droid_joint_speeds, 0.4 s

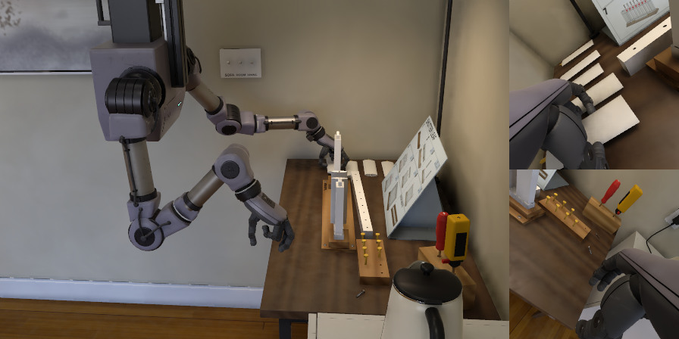R joints -3 2 138 -1 -106 0, 369 -287 156, -13 -5 -99, 99 0 -13, 54, tips 15 12 124, 24 81 126, 5 81 125, -11 40 66, -27 38 59. L joints 19 37 64 43 -51 -14, 540 577 12, 0 0 -100, -100 -7 0, 25, tips 15 -19 108, 24 -76 110, 5 -44 68, -11 -40 60, -27 -38 55. Torso joints 523. Base. Camera 503 -1520 853, -12 92 -37, 99 12 -3

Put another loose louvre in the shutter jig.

[0.00, 0.01, 0.00, 0.00, 0.00, 0.00, 0.44, 0.000, 0.000, 0.000, 0.000, 0.000, 0.000, 0.000, 0.000, 0.000, 0.000, 0.000, 0.000, 0.000, 0.000, 0.000, -0.07, 0.12, 0.29, 0.01, -0.17, 0.19, 0.89, 0.000, 0.000, 0.000, 0.000, 0.000, 0.000, 0.000, 0.000, -0.008, 0.000, -0.003, -0.007, 0.000, -0.003, -0.005, 0.000, 0.000, 0.000, 0.000]
